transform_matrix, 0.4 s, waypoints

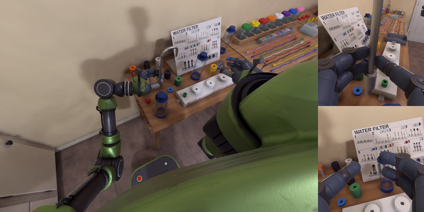R 344 -499 326, 97 -17 -15, -18 -98 -4, 28, tips 0 -23 146, 12 22 147, -12 22 147. L 451 -215 287, 28 -95 -13, -96 -28 -2, 5, tips 0 12 145, 12 -9 146, -12 -10 147. Base. Camera 92 -32 695, 45 -23 -87, -45 -89 0
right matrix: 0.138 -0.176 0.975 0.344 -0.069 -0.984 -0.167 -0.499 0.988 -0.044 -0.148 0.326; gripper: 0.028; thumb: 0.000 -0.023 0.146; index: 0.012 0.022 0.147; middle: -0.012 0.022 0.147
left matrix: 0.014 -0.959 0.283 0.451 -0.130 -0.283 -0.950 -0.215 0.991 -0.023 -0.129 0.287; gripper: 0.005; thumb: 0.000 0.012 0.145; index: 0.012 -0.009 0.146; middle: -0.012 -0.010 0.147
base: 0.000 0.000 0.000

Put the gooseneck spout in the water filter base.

left matrix: 0.008 -0.959 0.284 0.356 -0.047 -0.284 -0.958 -0.274 0.999 -0.006 -0.047 0.333; gripper: 0.000; thumb: 0.000 0.001 0.140; index: 0.012 0.000 0.142; middle: -0.012 0.001 0.142
